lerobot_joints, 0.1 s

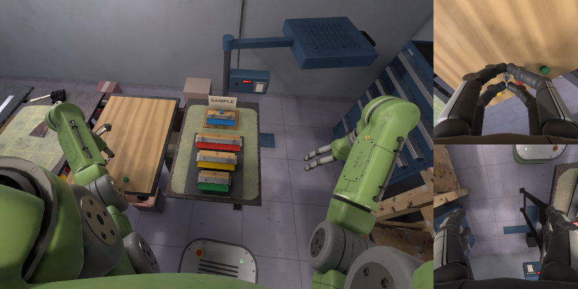R joints 18 -31 96 51 111 158 3, 433 -309 204, 0 0 -100, 0 100 0, 126, tips 18 -74 147, 18 74 147, -18 74 147, -18 -74 147. L joints 46 -11 78 29 40 -118 56, 391 519 82, 1 0 -100, -47 -88 0, 0, tips 19 8 146, 18 -5 146, -18 -5 146, -18 9 146. Torso joints 748. Base. Camera 101 14 780, 52 9 -85, 17 -99 0
{"right_j1.pos": 17.8, "right_j2.pos": -31.3, "right_j3.pos": 96.4, "right_j4.pos": 51.3, "right_j5.pos": 111.0, "right_j6.pos": 158.2, "right_j7.pos": 3.3, "right_grip.pos": 100, "right_thumb_x.pos": 18.4, "right_thumb_y.pos": -73.8, "right_thumb_z.pos": 146.7, "right_index_x.pos": 18.4, "right_index_y.pos": 73.7, "right_index_z.pos": 146.7, "right_middle_x.pos": -18.4, "right_middle_y.pos": 73.7, "right_middle_z.pos": 146.7, "right_ring_x.pos": -18.4, "right_ring_y.pos": -73.7, "right_ring_z.pos": 146.7, "left_j1.pos": 46.1, "left_j2.pos": -11.0, "left_j3.pos": 77.9, "left_j4.pos": 29.4, "left_j5.pos": 40.0, "left_j6.pos": -118.1, "left_j7.pos": 55.7, "left_grip.pos": 0, "left_thumb_x.pos": 18.6, "left_thumb_y.pos": 7.5, "left_thumb_z.pos": 145.7, "left_index_x.pos": 18.4, "left_index_y.pos": -4.8, "left_index_z.pos": 146.1, "left_middle_x.pos": -18.4, "left_middle_y.pos": -5.5, "left_middle_z.pos": 146.4, "left_ring_x.pos": -18.4, "left_ring_y.pos": 9.0, "left_ring_z.pos": 146.1, "t1.pos": 748.0, "forward.pos": 0.0, "left.pos": 0.0, "turn_left.pos": 0.0}

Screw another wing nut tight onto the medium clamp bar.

{"right_j1.pos": 17.8, "right_j2.pos": -31.2, "right_j3.pos": 96.4, "right_j4.pos": 51.3, "right_j5.pos": 111.0, "right_j6.pos": 158.2, "right_j7.pos": 3.3, "right_grip.pos": 100, "right_thumb_x.pos": 18.4, "right_thumb_y.pos": -73.8, "right_thumb_z.pos": 146.7, "right_index_x.pos": 18.4, "right_index_y.pos": 73.6, "right_index_z.pos": 146.7, "right_middle_x.pos": -18.4, "right_middle_y.pos": 73.6, "right_middle_z.pos": 146.7, "right_ring_x.pos": -18.4, "right_ring_y.pos": -73.6, "right_ring_z.pos": 146.7, "left_j1.pos": 40.2, "left_j2.pos": -20.0, "left_j3.pos": 85.4, "left_j4.pos": 32.1, "left_j5.pos": 41.1, "left_j6.pos": -120.6, "left_j7.pos": 61.0, "left_grip.pos": 0, "left_thumb_x.pos": 18.6, "left_thumb_y.pos": 1.5, "left_thumb_z.pos": 143.7, "left_index_x.pos": 18.4, "left_index_y.pos": 4.2, "left_index_z.pos": 142.1, "left_middle_x.pos": -18.4, "left_middle_y.pos": 4.5, "left_middle_z.pos": 141.4, "left_ring_x.pos": -18.4, "left_ring_y.pos": -1.0, "left_ring_z.pos": 142.1, "t1.pos": 747.9, "forward.pos": 0.1, "left.pos": 0.2, "turn_left.pos": 0.0}
